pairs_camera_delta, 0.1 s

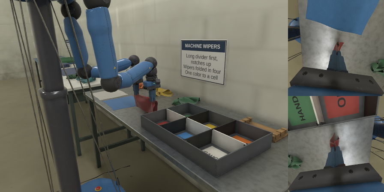R 53 22 1284, 7 95 30, -84 22 -49, 3. L -52 -20 1441, 6 95 30, 84 -21 50, 3. Base. Camera 512, -5 -96 -29

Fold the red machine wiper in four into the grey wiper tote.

R: position x=-9 y=+12 z=-3 rotation rx=+1.7 ry=+1.1 rz=-2.4 grip=+1 | L: position x=-9 y=+12 z=-2 rotation rx=+1.8 ry=+1.2 rz=-2.4 grip=+1 | base forward=+0 left=+0 turn_left=+0.0
